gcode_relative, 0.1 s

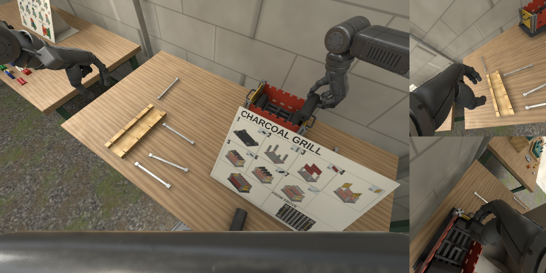R 507 -390 988, 20 27 -94, -55 -77 -33, 29, tips 15 23 124, 24 66 125, 6 67 126, -10 42 56, -22 42 51. L 441 299 1104, 0 0 -100, -92 40 0, 40, tips 15 -20 124, 24 -74 125, 6 -75 126, -10 -40 66, -21 -39 60. Base. Head 0 58. Camera 61 0 1458, 53 0 -85, 0 -100 0

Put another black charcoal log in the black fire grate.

T1 G91 G1 X14.4 Y16.8 Z-1.4 A-0.2 B0.2 C-0.1 S14.1
T2 G91 G1 X0.2 Y0.4 Z-0.2 A0.0 B0.0 C0.0 S40.0
